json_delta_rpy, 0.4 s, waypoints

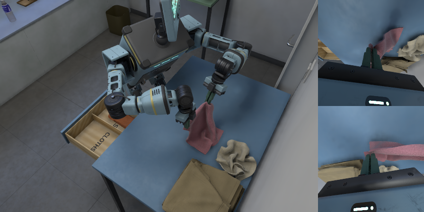R 564 -147 951, 12 5 -99, -36 93 0, 2. L 510 37 959, 8 -41 -91, 99 14 2, 5. Base. Camera 1080 -635 1962, -53 34 -77, 56 83 -3

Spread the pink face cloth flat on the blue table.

{"right": {"position": {"x": -8.5, "y": 16.1, "z": 47.9}, "rotation": {"roll": -0.2, "pitch": -0.5, "yaw": 0.2}, "grip": 0.01}, "left": {"position": {"x": -11.4, "y": 19.8, "z": 47.0}, "rotation": {"roll": 0.2, "pitch": 0.0, "yaw": 0.2}, "grip": 0.00}, "base": {"forward": 0.0, "left": -0.3, "turn_left": 0.0}}
